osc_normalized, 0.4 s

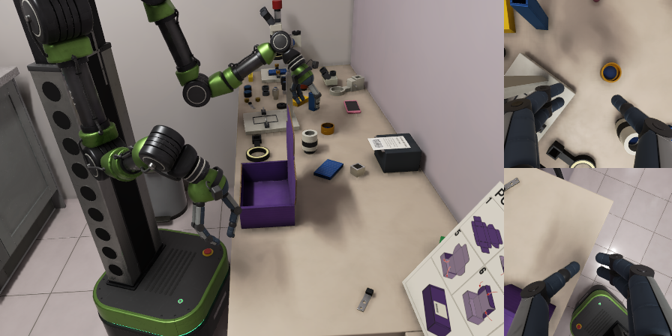R 497 -382 881, 27 -26 -93, -67 -74 1, 23, tips 0 -21 146, 12 19 146, -12 20 146. L 548 366 882, 14 21 -97, 82 -58 0, 69, tips 0 43 145, 12 -42 147, -12 -42 147. Base. Camera 814 -997 1482, -30 79 -53, 95 30 -8

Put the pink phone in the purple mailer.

[-0.002, -0.007, -0.002, 0.000, 0.000, 0.000, 0.64, 0.000, 0.000, 0.000, 0.000, 0.000, 0.000, 0.000, 0.000, 0.000, -0.002, -0.007, 0.004, 0.000, 0.000, 0.000, -0.10, 0.000, 0.000, 0.000, 0.000, 0.000, 0.000, 0.000, 0.000, 0.000, 0.022, 0.070, -0.013]
